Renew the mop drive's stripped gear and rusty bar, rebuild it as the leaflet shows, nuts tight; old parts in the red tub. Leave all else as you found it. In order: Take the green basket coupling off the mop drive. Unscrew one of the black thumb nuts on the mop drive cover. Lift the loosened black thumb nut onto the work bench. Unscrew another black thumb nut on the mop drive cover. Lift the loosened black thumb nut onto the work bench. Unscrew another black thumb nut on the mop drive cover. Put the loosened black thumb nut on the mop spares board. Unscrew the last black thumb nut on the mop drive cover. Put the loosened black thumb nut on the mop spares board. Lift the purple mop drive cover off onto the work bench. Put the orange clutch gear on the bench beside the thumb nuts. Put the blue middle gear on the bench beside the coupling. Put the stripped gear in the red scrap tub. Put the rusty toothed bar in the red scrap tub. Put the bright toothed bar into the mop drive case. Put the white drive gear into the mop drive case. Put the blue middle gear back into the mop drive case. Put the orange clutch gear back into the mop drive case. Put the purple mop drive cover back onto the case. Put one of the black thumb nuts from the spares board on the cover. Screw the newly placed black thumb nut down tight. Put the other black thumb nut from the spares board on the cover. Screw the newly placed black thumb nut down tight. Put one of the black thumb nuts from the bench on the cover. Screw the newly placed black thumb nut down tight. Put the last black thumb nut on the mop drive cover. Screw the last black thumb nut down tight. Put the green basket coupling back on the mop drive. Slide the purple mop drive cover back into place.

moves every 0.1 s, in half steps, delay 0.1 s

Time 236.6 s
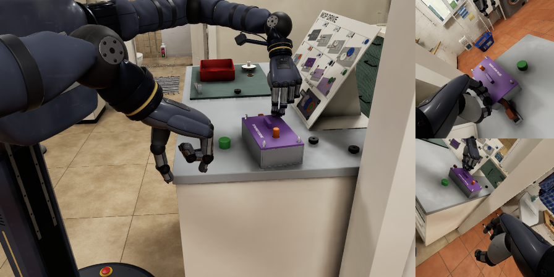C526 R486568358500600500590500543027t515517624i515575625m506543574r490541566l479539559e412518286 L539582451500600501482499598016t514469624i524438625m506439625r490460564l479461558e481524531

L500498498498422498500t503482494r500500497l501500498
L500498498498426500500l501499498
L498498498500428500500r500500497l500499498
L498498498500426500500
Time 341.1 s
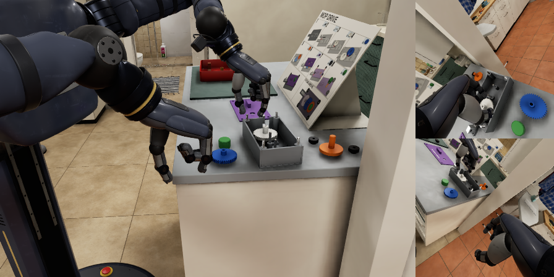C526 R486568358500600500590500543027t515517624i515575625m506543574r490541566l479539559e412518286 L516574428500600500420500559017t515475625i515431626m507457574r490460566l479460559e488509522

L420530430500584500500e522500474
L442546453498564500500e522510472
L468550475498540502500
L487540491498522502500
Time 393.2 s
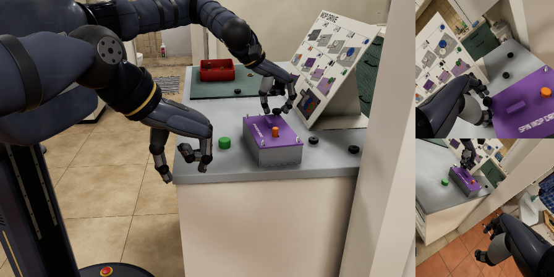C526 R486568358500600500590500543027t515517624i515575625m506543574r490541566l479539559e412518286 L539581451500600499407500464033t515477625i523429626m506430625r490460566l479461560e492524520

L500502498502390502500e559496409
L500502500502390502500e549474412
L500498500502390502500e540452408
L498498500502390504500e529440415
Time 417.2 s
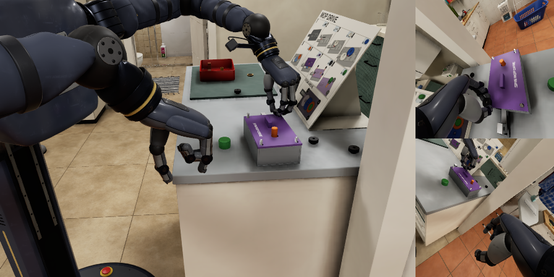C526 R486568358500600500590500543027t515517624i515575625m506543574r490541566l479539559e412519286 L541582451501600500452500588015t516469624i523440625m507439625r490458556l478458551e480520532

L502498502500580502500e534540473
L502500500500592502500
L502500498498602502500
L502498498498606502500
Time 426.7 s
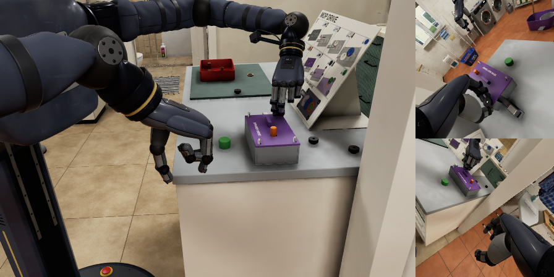C526 R486568358500600500590500543027t515517624i515575625m506543574r490541566l479539559e412518286 L542582452500600500532500595017t518471625i524438626m506440625r490457555l478459551e491526521

Lt499503500i500496500m500496500
Lt499508500i500492500m500489500r500501502l500501501
Lt498510500i500490500m500485500r500502506l501502505
Lt498507500m500490500r500501504l500501504
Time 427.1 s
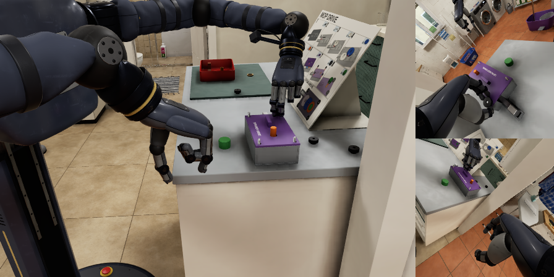C526 R486568358500600500590500543027t515517624i515575625m506543574r490541566l479539559e412518286 L541582452500600500532500595033t516478624i524430625m506430625r490458558l478460552e491526521

Li499496500r500503504
Lr500501505l501501504
Ll501501504
Ll501501504
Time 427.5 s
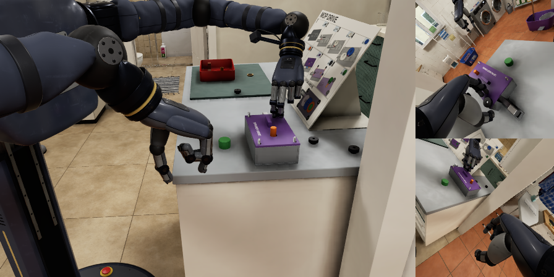C526 R486568358500600500590500543027t515517624i515575625m506543574r490541566l479539559e412518286 L541582452500600500532500595041t515481624i523426625m506425625r490460564l479461558e491526521

Lr500500502
Lr500500501
L500496500
L500492500
L498482502
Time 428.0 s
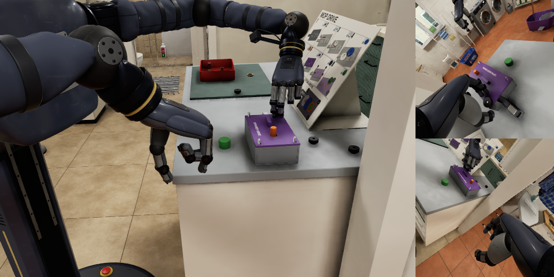C526 R486568358500600500590500543027t515517624i515575625m506543574r490541566l479539559e412518286 L541582452500600500532500595041t515481624i523426625m506425625r490460566l479461559e491526521

L498468504500498500500
L492464527500490500500
L480470568500478500500
L470480603500466500500
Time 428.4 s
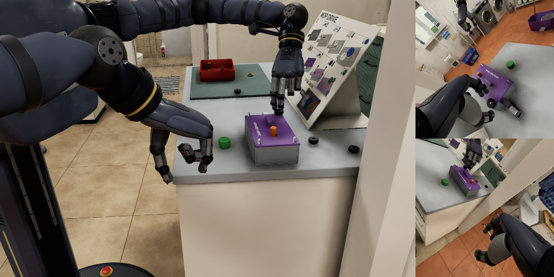C526 R486568357500600500590500543027t515517624i515575625m506543574r490541566l479539559e412518286 L540575456500600500527500596041t515481624i523426625m506425625r490460566l479461559e485524528

L466490617500456500500
L466498621500448500500
L466500619500442502500
L464500617500440502500
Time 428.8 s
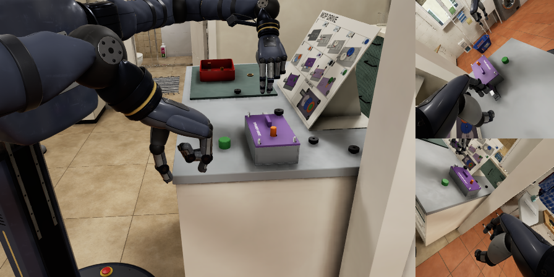C526 R486568358500600500590500543027t515517624i515575625m506543574r490541566l479539559e412518286 L534573479501600500497500600041t515481624i523426625m506425625r490460566l479461559e468525541

L464500619500440500500e381516540
L466500621500440500500e390520527
L466502621500440500500e395518519
L467516613500446500500
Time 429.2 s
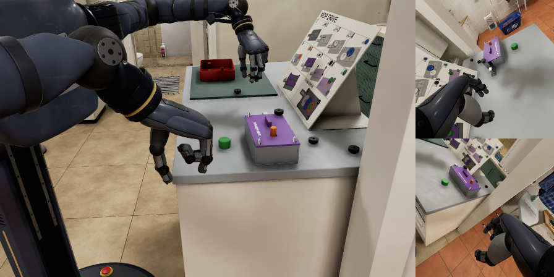C526 R486568358500600500590500543027t515517624i515575625m506543574r490541566l479539559e412518286 L525573509500600499447501585041t515481624i523426625m506425625r490460566l479461559e436529551

L470538603502454502500
L478550578502464502500
L488552543500476500500
L495544516500486500500
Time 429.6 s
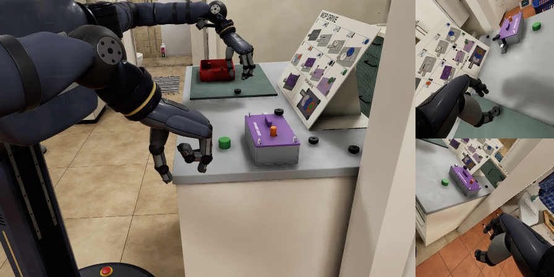C526 R486568358500600500590500543027t515517624i515575625m506543574r490541566l479539559e412518286 L519582529500600500422500563041t515481624i523426625m506425625r490460566l479461559e424530552

L498528504
L500514500
L500508498
L500506498
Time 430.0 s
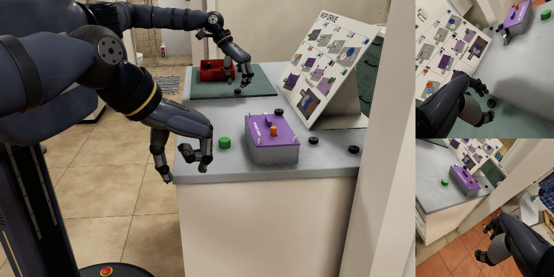C526 R486568358500600500590500543027t515517624i515575625m506543574r490541566l479539559e412518286 L519587530500600500420500560041t515481624i523426625m506425625r490460566l479461559e424530552

hold
hold
L500500500
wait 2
L500510502t500495500i500504500m500504500
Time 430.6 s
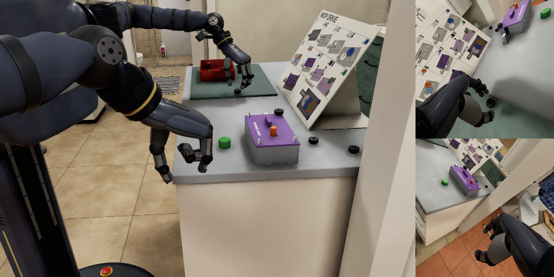C526 R486568358500600500590500543027t515517624i515575625m506543574r490541566l479539559e412518286 L519588530500600500420500560041t515481624i523426625m506425625r490460566l479461559e424530552

L500520502i500505500m500505500
L500520502t500495500i500505500e500506500
L500518500t500496500i500505500m500505500e500506500
L500512500t500496500i500505500m500505500e502504500
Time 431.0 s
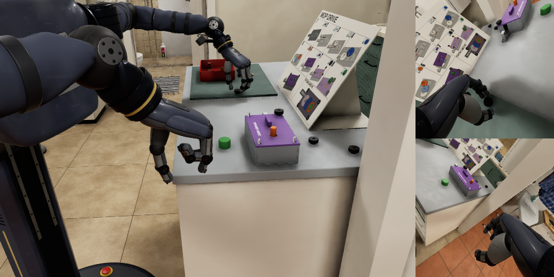C526 R486568358500600500590500543027t515517624i515575625m506543574r490541566l479539559e412519286 L519592530500600500420500560030t515475624i523431626m506431625r490460566l479461559e424531552

L500506500t500496500i500505500m500505500e502500500
Lt500496500i500505500m500505500e502500500
Lt500495500i500505500m500505500
Lt500495500i500506500m500505500
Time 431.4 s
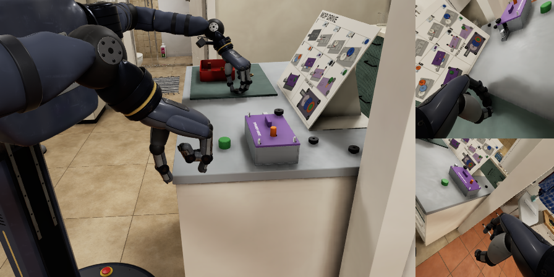C526 R486568358500600500590500543027t515517624i515575625m506543574r490541566l479539559e412518286 L519593530500600500420500560019t515471625i524437626m506437625r490460566l479461559e424531552

Lt499500500i500504500m501500500
Lt500494498i500503499m500502499
Lt501486495i499505497m500505497r500500497l500499498
Lt502481494i499507497m499508497l501500497
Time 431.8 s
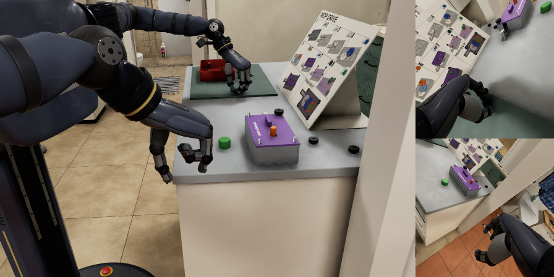C526 R486568358500600500590500543027t515517624i515575625m506543574r490541566l479539559e412518286 L519593530500600500420500560017t515470624i524439626m506438625r490460565l479461559e424531552

Lt502483495i498508497m500508497r500500497l501499497
Li498509497r500500497l501499497e494512499
Lm500509496r500500497e496524498
Ll500500498e494536497
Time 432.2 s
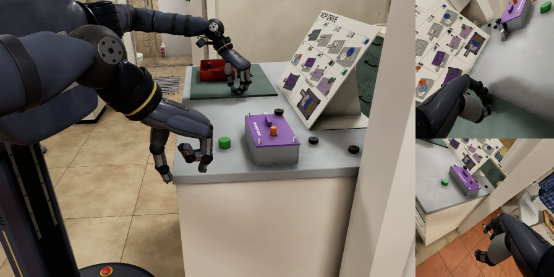C526 R486568358500600500590500543027t515517624i515575625m506543574r490541566l479539559e412518286 L519593530500600500420500560015t516468624i524439625m506438625r490460562l479460556e424532552

Lr500499497l500500498e494544495
Le498540494
Lm500508497r500499497l500499498e497542492
Le497546490
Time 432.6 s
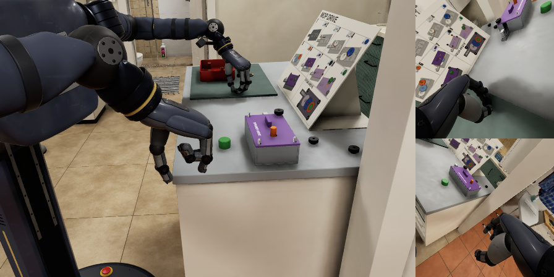C526 R486568358500600500590500543027t515517624i515575625m506543574r490541566l479539559e412518286 L519593530500600500420500560015t516469624i524439625m506438625r490459558l479460553e423543550

Le499542490
Lr500499499l500499499e501546488
Le501540488
hold
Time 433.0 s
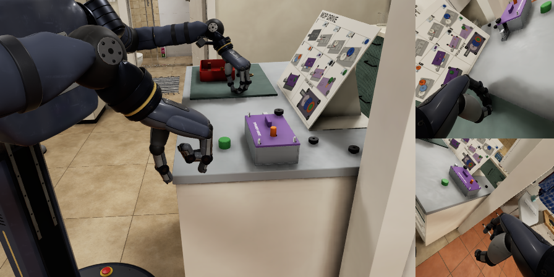C526 R486568358500600500590500543027t515517624i515575625m506543574r490541566l479539559e412518286 L519593530500600500420500560015t516469624i524439625m506438625r490458557l478458552e423552548

Lr499499499l500500499
hold
hold
L502496500
L500490500
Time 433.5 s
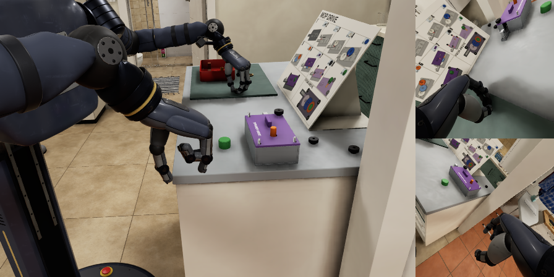C526 R486568358500600500590500543027t515517624i515575625m506543574r490541566l479539559e412518286 L519593530500600500420500560015t516469624i524439625m506438625r490458556l478458551e424552548

L500478500
L500466498500496500500
L499440488500486500500
L500418474500476500500e500488504
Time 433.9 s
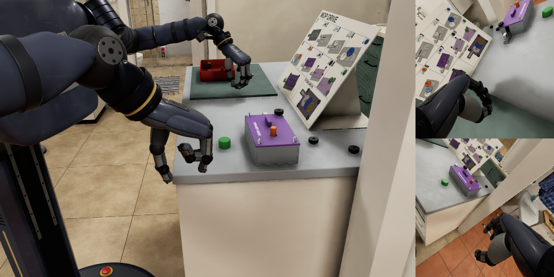C526 R486568358500600500590500543027t515517624i515575625m506543574r490541566l479539559e412518286 L519584529500600499417500556015t516469624i524439625m506438625r490458556l478458551e423550548

L501422440502462500500e506488503
L502440407500452500500e514484505
L503468389500446500500e531482505
L502490385500442500500e551476506
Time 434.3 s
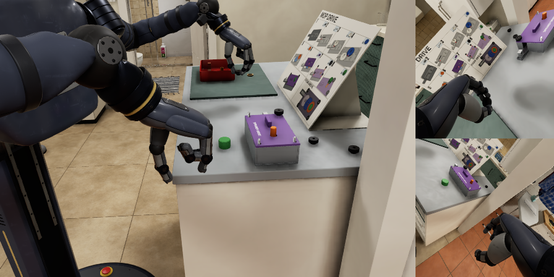C526 R486568358500600500590500543027t515517624i515575625m506543574r490541566l479539559e412518286 L520572511500600501403500525015t516469624i524439625m506438625r490458556l478458551e427547549

L503498389498440500500e577458504
L503500393498440500500e606436497
L503500395498440500500
L503498395498438500500
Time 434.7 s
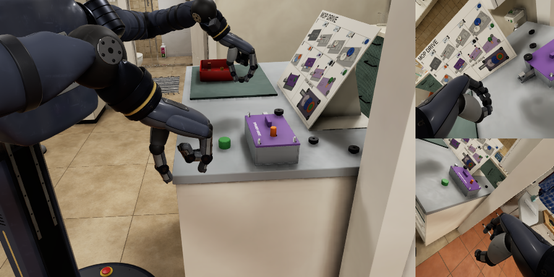C526 R486568358500600500590500543027t515517624i515575625m506543574r490541566l479539559e412518286 L520571487500600500402500480015t516469624i524439625m506438625r490458556l478458551e449534548

L501498396498436500500
L501500396500436500500
L503500393500436500500
L505498387498434500500
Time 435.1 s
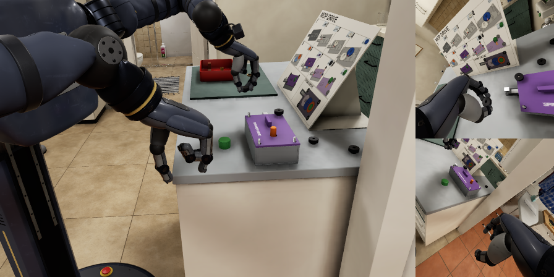C526 R486568358500600500590500543027t515517624i515575625m506543574r490541566l479539559e412518286 L521571464500600500422501437015t516469624i524439625m506438625r490458556l478458551e484511526

L504498379498432502500e606442327
L501500373500434502500e575428317
L501498373500436500500e545434320
L502498375500442498500e524460335
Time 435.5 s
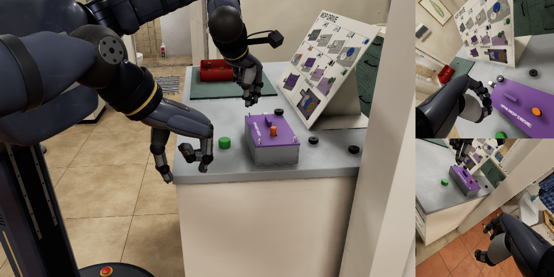C526 R486568358500600500590500543027t515517624i515575625m506543574r490541566l479539559e412518286 L521572441500600500457500410015t516469624i524439625m506438625r490458556l478458551e500501497

L500502378498450500500e507476347
L500508400498464500500e500494380
L502510432498478500500e500510424
L501514462498488500500
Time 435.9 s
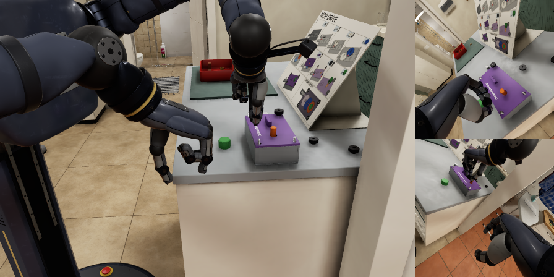C526 R486568357500600500590500543027t515517624i515575625m506543574r490541566l479539559e412518286 L521573417500600501490501400015t516469624i524439625m506438625r490458556l478458551e503495464

L501514484498492500500
L500510496
L500506500
L500504500
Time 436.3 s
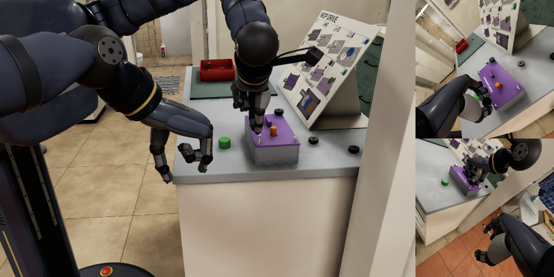C526 R486568358500600500590500543027t515517624i515575625m506543574r490541566l479539559e412518286 L521575413500600500495500400015t516469624i524439625m506438625r490458556l478458551e503498458

hold
L500502500
hold
hold
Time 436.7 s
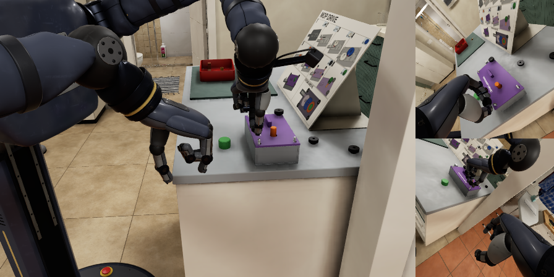C526 R486568358500600500590500543027t515517624i515575625m506543574r490541566l479539559e412518286 L522576413500600500495500400015t516469624i524439625m506438625r490458556l478458551e503498458

hold
L502502500
L504504498
L506506496
L508508495
L506508496
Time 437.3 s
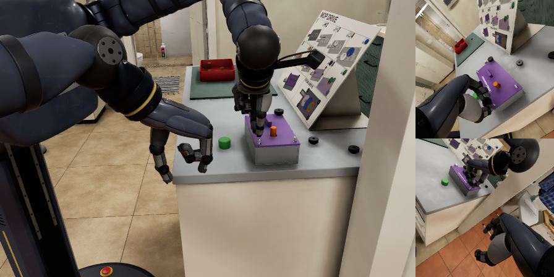C526 R486568358500600500590500543027t515517624i515575625m506543574r490541566l479539559e412518286 L523577412500600500495500400015t516469624i524439625m506438625r490458556l478458551e504499457

L502508498
L500510500
L500510502t500485495r500499500
L500510502
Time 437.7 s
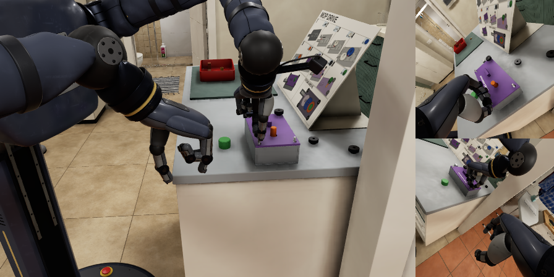C526 R486568358500600500590500543027t515517624i515575625m506543574r490541566l479539559e412518286 L523579412500600500495500400015t516469624i524439625m506438625r490458556l478458551e504501456

L500510500
L500508500
L500504500
L500502500
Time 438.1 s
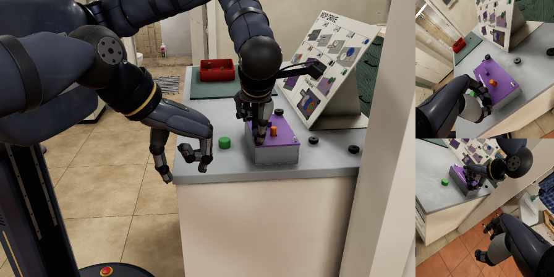C526 R486568358500600500590500543027t515517624i515575625m506543574r490541566l479539559e412518286 L523581412500600500495500400015t515469624i524439625m506438625r490457556l478458551e504502456

hold
hold
L500500500500548498500t501483495m499509496
L500500500500596498500t502482494i499509497m499510495e494468529
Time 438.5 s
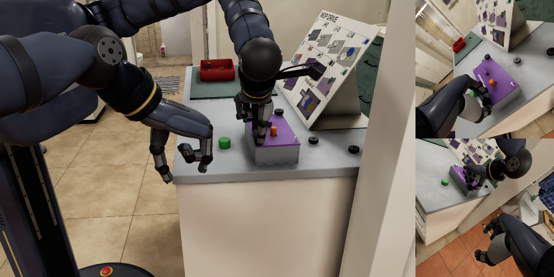C526 R486568358500600500590500543027t515517624i515575625m506543574r490541566l479539559e412518286 L523581412500600500490500400015t515469624i524439625m506438625r490457556l478458551e504501457

L498500500500612500500m500510496
L498500502500612500500t501482494e493470559
L498498502500612500500
L498500500500614500500
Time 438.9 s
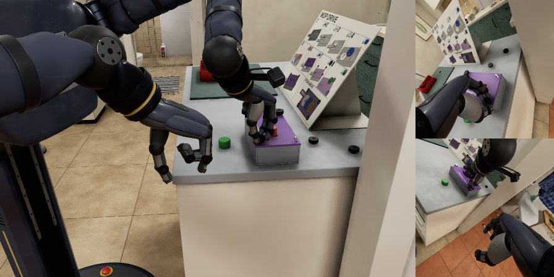C526 R486568358500600500590500543027t515517624i515575625m506543574r490541566l479539559e412518286 L523581412500600500419500442015t517469624i524439625m506439625r490457556l478458551e503494470

L498500500500614500500e495516611
L498500502500612500500e495544627
L500500502500610500500
L500500502498606500500
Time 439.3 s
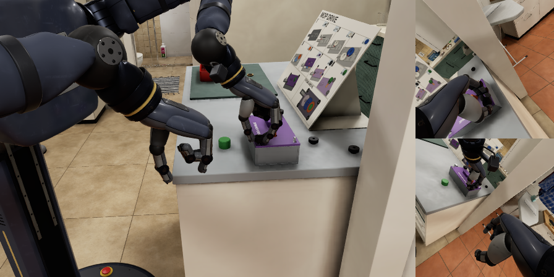C526 R486568358500600500590500543027t515517624i515575625m506543574r490541566l479539559e412518286 L523581412500600501403500524015t516469624i525439625m506439625r490457556l478458551e501500495

L500500502498590500500
L502500502498570500500e481498538
L502500502500562500500
L502500502500560502500
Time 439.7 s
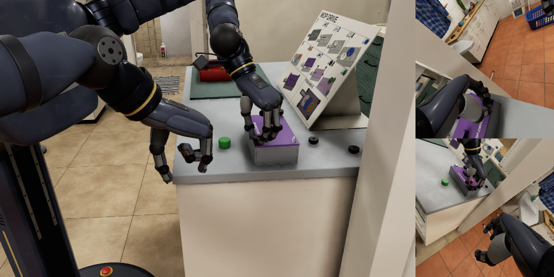C526 R486568358500600500590500543027t515517624i515575625m506543574r490541566l479539559e412518286 L522581412500600500437500578015t517469624i525439625m506439625r490457556l478458551e496500505

L504500502500554502500e499512512
L504500500498552500500e505546518
L504500500498552500500e508568521
L502498500500554500500e511578513
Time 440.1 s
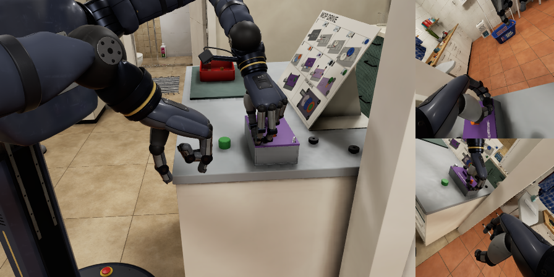C526 R486568358500600500590500543027t515517624i515575625m506543574r490541566l479539559e412518286 L523581412500600500475500597015t517469624i525439625m506439625r490457556l478458551e497508508

L502500500500564500500e514580501
L502500500500578500500e519584482
L500500500500588500500e527570458
L500500500502600502500
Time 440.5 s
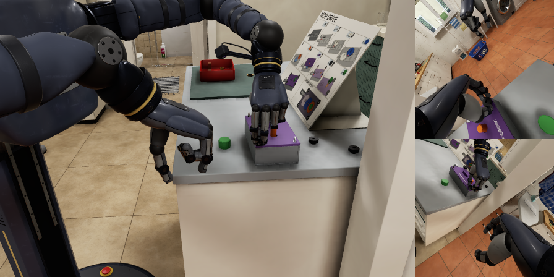C526 R486568358500600500590500543027t515517624i515575625m506543574r490541566l479539559e412518286 L523581412501600500527500596015t517469624i525439625m506439625r490457556l478458551e501525505

L500500500500596502500
L500500498500556500500
hold
hold
